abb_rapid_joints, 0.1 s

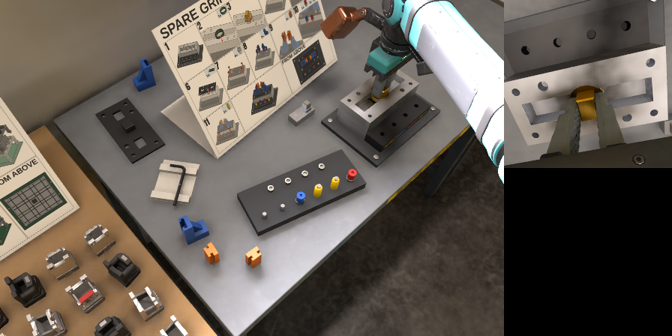R joints 44 15 84 0 81 -32, 598 -522 84, -1 0 -100, 21 98 0, 17. Camera 428 200 823, 32 -44 -84, -81 -59 0
MoveAbsJ [44.1,15.0,84.0,-0.1,81.1,-32.0], vmax, fine, tool0;
g_MoveTo 17.5;

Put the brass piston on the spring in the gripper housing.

MoveAbsJ [44.1,15.1,84.6,-0.1,80.4,-32.0], vmax, fine, tool0;
g_MoveTo 0.0;
